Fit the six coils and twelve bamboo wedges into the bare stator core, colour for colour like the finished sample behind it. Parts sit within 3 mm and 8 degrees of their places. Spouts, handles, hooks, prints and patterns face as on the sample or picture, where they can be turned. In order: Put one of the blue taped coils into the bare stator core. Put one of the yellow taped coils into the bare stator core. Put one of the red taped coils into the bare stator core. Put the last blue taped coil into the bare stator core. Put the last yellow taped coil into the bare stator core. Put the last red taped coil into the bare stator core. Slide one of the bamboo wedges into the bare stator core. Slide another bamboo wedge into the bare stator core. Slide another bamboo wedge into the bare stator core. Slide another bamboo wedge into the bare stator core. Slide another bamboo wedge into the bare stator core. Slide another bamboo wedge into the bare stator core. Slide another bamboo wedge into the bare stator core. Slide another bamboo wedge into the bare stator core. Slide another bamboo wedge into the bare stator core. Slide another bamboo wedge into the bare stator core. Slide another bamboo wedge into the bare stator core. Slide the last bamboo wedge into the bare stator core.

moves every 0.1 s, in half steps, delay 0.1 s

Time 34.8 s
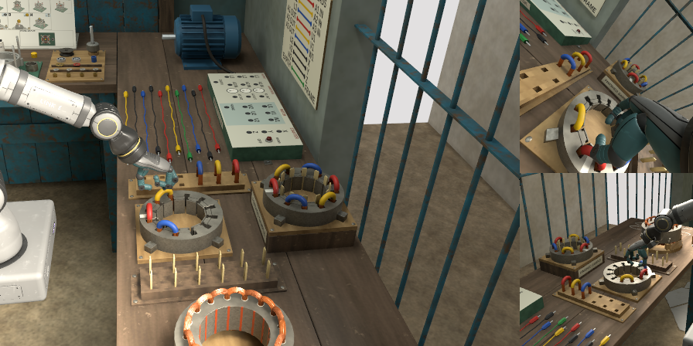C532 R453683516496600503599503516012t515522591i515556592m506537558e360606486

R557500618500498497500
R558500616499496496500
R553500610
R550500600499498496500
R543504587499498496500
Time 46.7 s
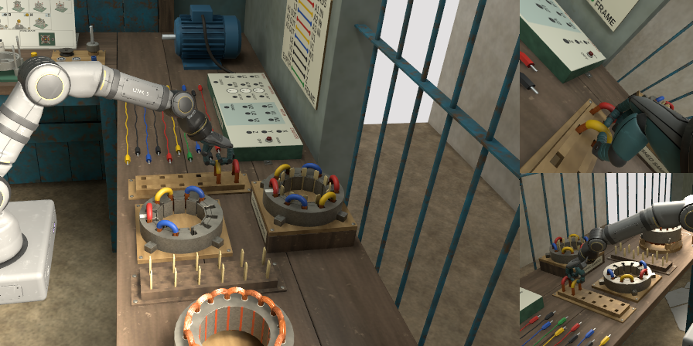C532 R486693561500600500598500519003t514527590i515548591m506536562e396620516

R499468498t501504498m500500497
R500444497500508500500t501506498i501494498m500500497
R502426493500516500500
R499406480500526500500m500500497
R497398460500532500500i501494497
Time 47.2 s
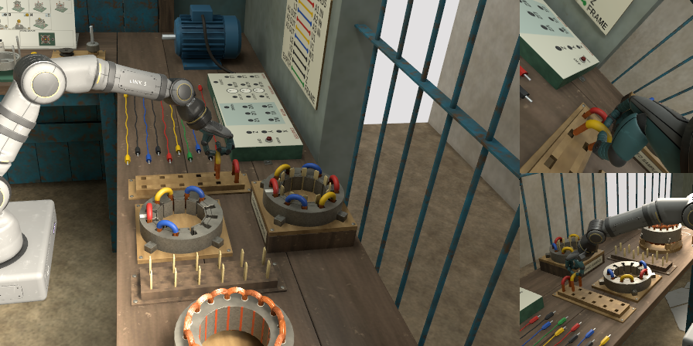C532 R486682560500600500599500511003t515527590i515548592m506536557e394618515

R491412428500536500500
R489440399500540500500m500500498
R487468379500542500500
R485486370500544500500
R485496367500544500500m500501498
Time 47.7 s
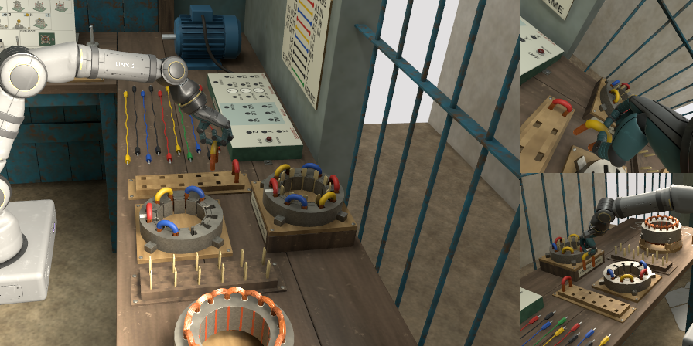C532 R483669540500600500598500481003t515527590i515548592m506536554e386612508

R485500367500546500500
R485500367498546501500
R485500370498546501500
R486500377498544501500
R488502389500542500500
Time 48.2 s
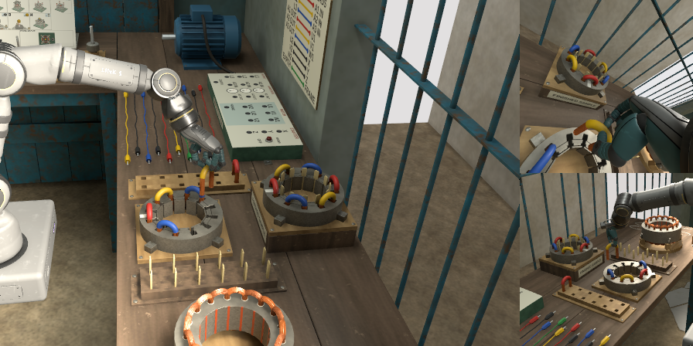C532 R480669511500600500586500449003t515527590i515548592m506537553e381609501

R491514407500540500500
R493524424500540500500
R495536449498536501500
R496538471498530501500
R500534487498520501500e515510524
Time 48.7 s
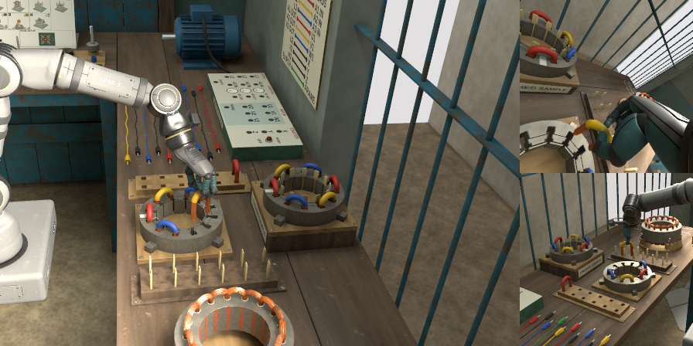C532 R478675496500600500569500427003t515527590i515548592m506537553e383609501

R500524497
hold
R500504500
hold
R502500499
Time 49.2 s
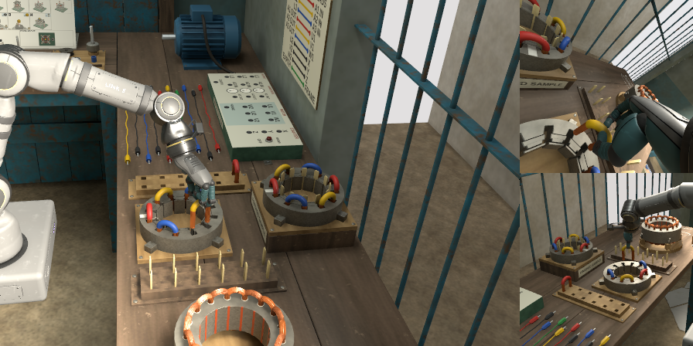C532 R478678496500600500565500424003t515527590i515548592m506537553e384610503

hold
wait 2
R502506499506496498500
R502512499509492495500
R502514499
R502514499504496499500
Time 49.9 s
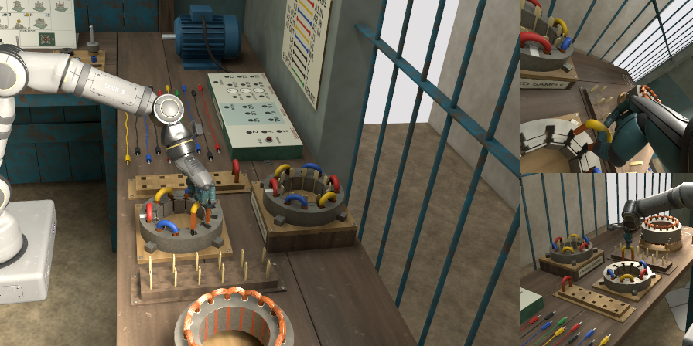C532 R479679496501600503567501426003t515527590i515548592m506537553e383610502

R502514499503498500500
R502516499
R502514499
R502512499
hold
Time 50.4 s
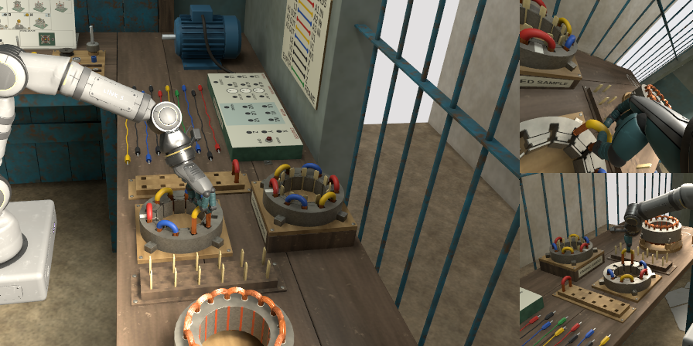C532 R479682496502600505568502427003t515527590i515548592m506537553e384610503

hold
hold
R500504500t500508497i501493496
R500508500t500511495i502490494
R500514500t501512495i502489494
R502522499
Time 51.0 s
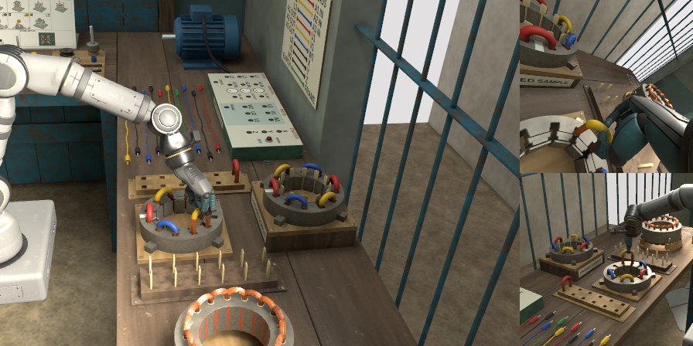C532 R479683496502600505568502427003t515527590i515548591m506537553e384610503

R502530499
R502538499
R500542500
R500540500
R502532499
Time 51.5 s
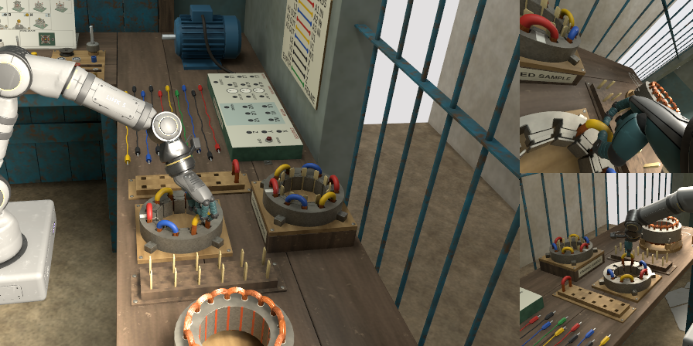C532 R479689496502600505568502427002t515528590i519547592m506537553e386611505

R502524499
R502516499
hold
R502508499
hold
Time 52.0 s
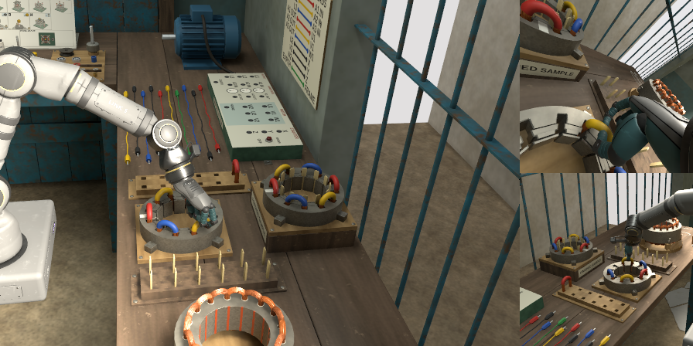C532 R479692496502600505568502427002t516528590i518547592m506537553e387612505

hold
R502504499t501506498i499493496
R502502499t500500501i500499500
R502500499t500499500i500501500
R502498499t500498500i501502500
R502486499t500498500i501502500
R501470502500498500500t499497500i500503500
R506454516500492500500t499495501i499507500m500499504
R512448535499482498500t499497500i497506500m500499506
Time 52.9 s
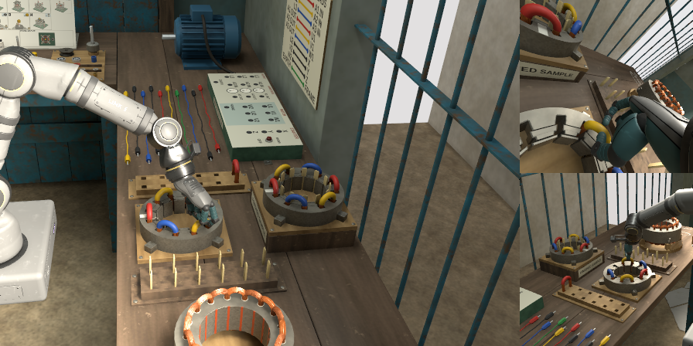C532 R479689496502600505569502428008t515524590i519551592m506537553e386611504

R521458567497472500500t500499500i497504500m500499507
R527474596497466500500t500501500m499500505
R533488617498460501500i498501500m499500504
R536496625500458500500
R538500626499456498500
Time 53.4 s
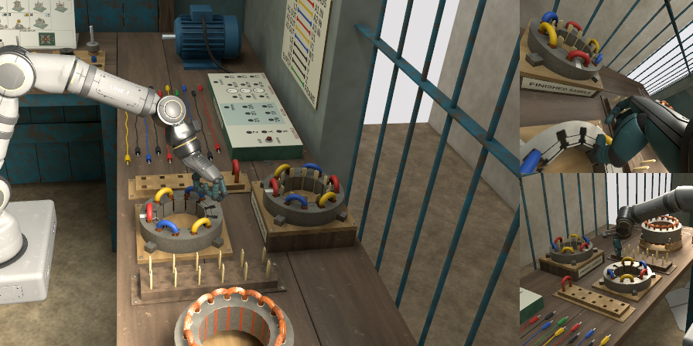C532 R483682511501600503582501442012t515522590i516556592m505536561e386611506

R538500629499456498500
R538500629499454498500
R535500626500454500500
R533500617500454500500
R530500609500456500500
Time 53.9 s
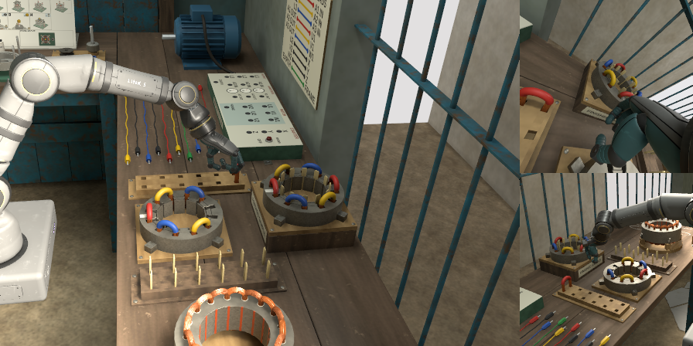C532 R491682542500600502597501476012t515522590i515557592m505536562e396619515

R527502593499456498500
R524504580499458498500
R520508562499460498500
R516510549500462500500
R511514531500472500500
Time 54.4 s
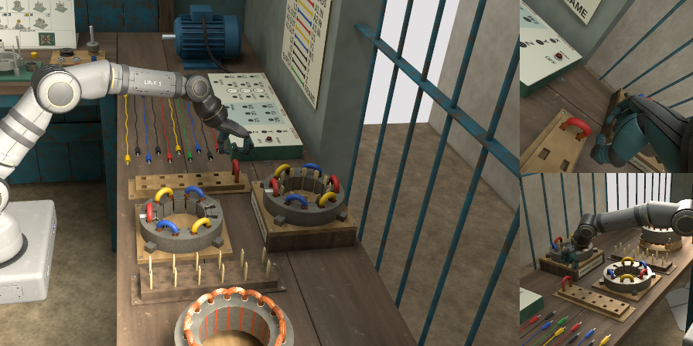C532 R497683560500600500600500507012t515522590i515557592m505536562e403626518

R505514515500482500500
R501510504
R500504500502496499500
hold
hold
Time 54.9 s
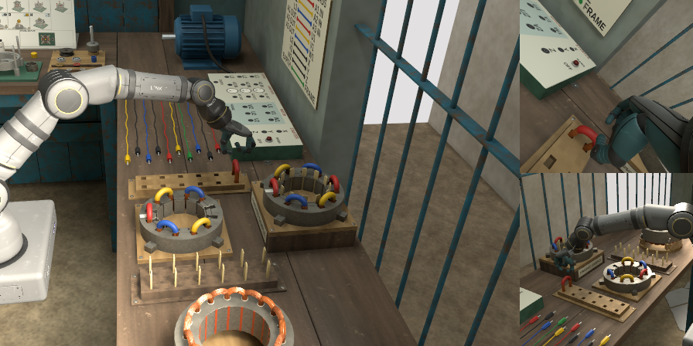C532 R497686564500600500598500519012t515522590i515557592m505536562e405627517

hold
R500516497
R500530497t500503500i500497500
R502540499t500505500i500495500
R502538499i500495500
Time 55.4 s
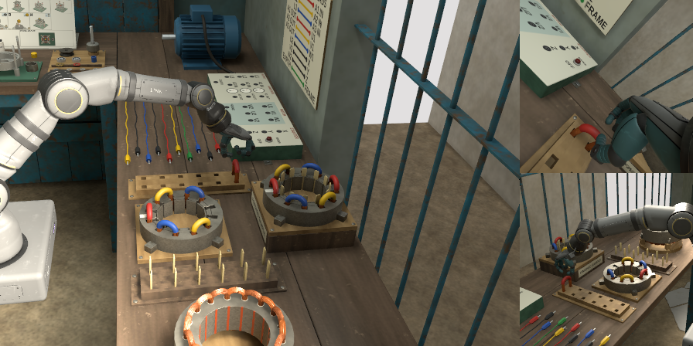C532 R497690563500600500598500519008t515524590i515554592m505536562e405628518

R502526499i500495500
R500516497i501495500
Rt500501500i501495500
Rt500497500i500498500
Rt500500499i500498498
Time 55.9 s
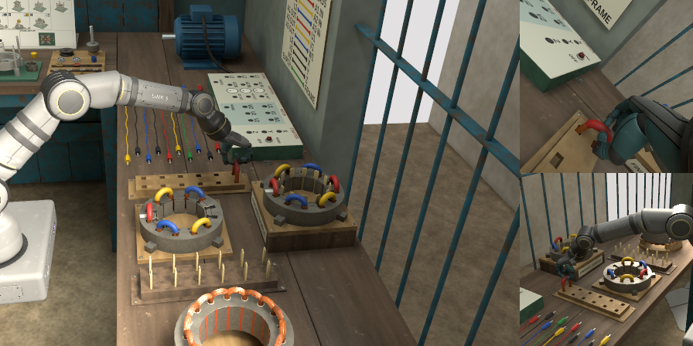C532 R498693563500600500598500519004t515526591i515549592m505536562e405629518

R500498500t500503498i500497497m500500498
R500486500t501506497i501496497m500500497
R500468500
R500446497500500500500t501506498i501495498m500500497
R499428493
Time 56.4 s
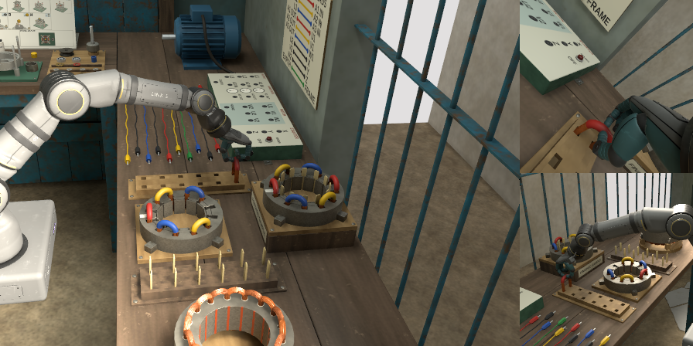C532 R498689564500600500598500519003t515527589i516548591m505536559e405628518

R497408481i501494498m501500497
R493400464
R483412435t500506498m500500497
R477434409
R473462386
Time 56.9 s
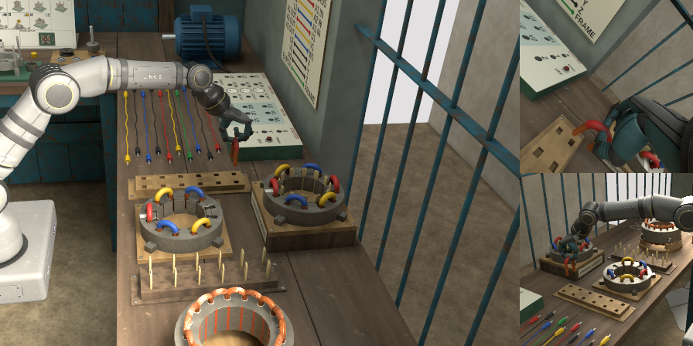C532 R495671554500600500598500519002t515527590i516548592m505536555e400620511

R471482377m500501498
R469496376
R469500376
R471502385
R475504395
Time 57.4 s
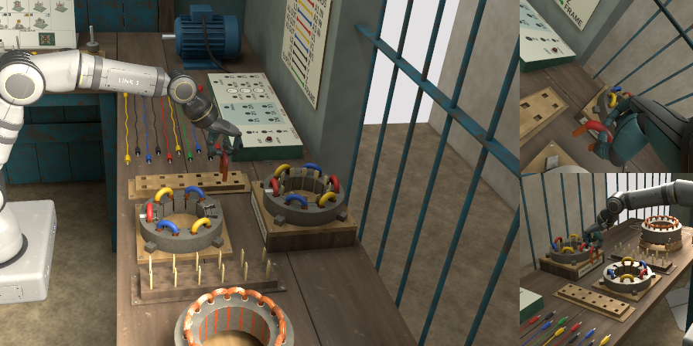C532 R490669530500600500598499519003t515527590i516548592m505537553e391612500

R479514415
R484524432
R490534455
R495538473
R498534489
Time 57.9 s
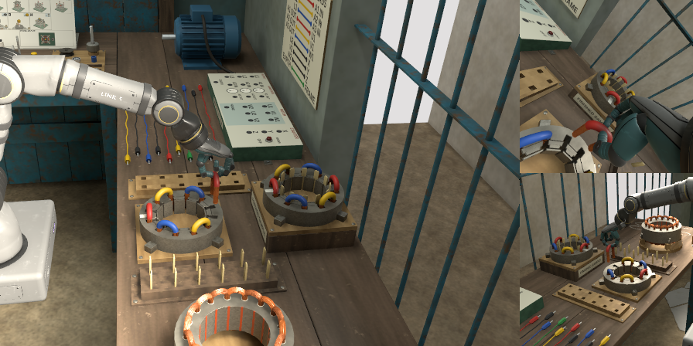C532 R486674514500600500598500519003t515527590i516548592m505537553e385609494

R499524496
hold
R502504499
hold
hold
hold
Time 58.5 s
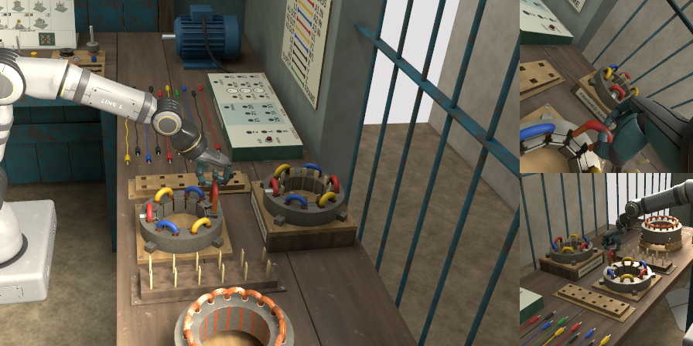C532 R485678513500600500598500519003t515527590i516548592m505537553e386609494

R500506500504502499500
R503512500507504496500
R502516499507506496500
R502514499
R500514500
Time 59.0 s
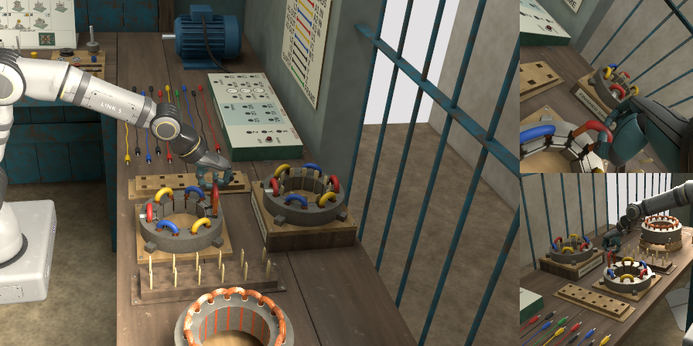C532 R486680514502600504599498516003t515527590i516548592m505537553e386609494

R500514500
R500514500
R502512499t502506498m500501500
R502508499
hold
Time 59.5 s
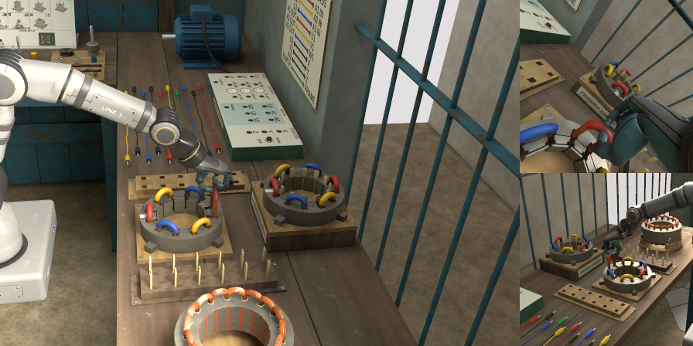C532 R486683514502600504599497516003t515528590i516548592m505538553e387610494

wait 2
R500504500t501509496i501491495
R500508500t501511495i502489494
R502514499t501512495
R502522499
R502530499
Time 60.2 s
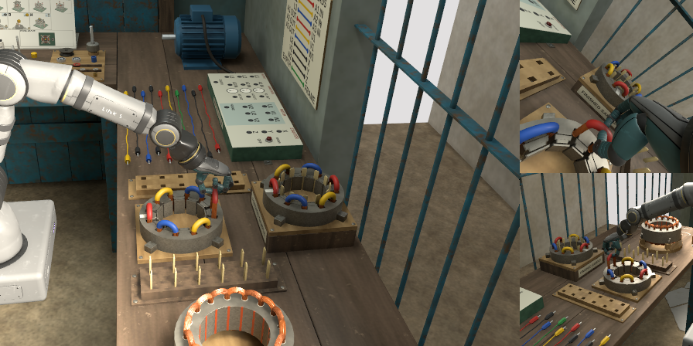C532 R486684514502600504599497516003t516528590i515548592m505538553e387610494

R500538500
R499540498
R500538497
R500530497
R502524499
